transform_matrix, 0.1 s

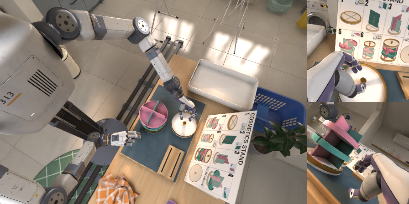R 369 77 58, 66 38 -65, 56 32 76, 50, tips 15 14 125, 24 79 126, 6 79 125, -10 40 66, -22 39 60. L 587 299 86, 23 -64 -73, -94 -34 0, 32, tips 15 -23 124, 24 -70 125, 6 -70 125, -10 -41 66, -21 -39 59. Camera 550 -33 922, -20 37 -91, 90 44 -1
right matrix: -0.492 0.563 0.664 0.369 0.871 0.316 0.376 0.077 0.002 0.764 -0.646 0.058; gripper: 0.050; thumb: 0.015 0.014 0.125; index: 0.024 0.079 0.126; middle: 0.006 0.079 0.125; ring: -0.010 0.040 0.066; little: -0.022 0.039 0.060
left matrix: 0.243 -0.942 0.230 0.587 -0.688 -0.335 -0.644 0.299 0.683 -0.002 -0.730 0.086; gripper: 0.032; thumb: 0.015 -0.023 0.124; index: 0.024 -0.070 0.125; middle: 0.006 -0.070 0.125; ring: -0.010 -0.041 0.066; little: -0.021 -0.039 0.059

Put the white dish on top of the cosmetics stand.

right matrix: -0.490 0.565 0.663 0.369 0.872 0.315 0.376 0.077 0.003 0.762 -0.647 0.058; thumb: 0.015 0.015 0.124; index: 0.024 0.079 0.125; little: -0.021 0.039 0.060
left matrix: 0.244 -0.942 0.231 0.587 -0.688 -0.335 -0.644 0.297 0.684 -0.002 -0.730 0.083; ring: -0.010 -0.041 0.065; little: -0.020 -0.039 0.059
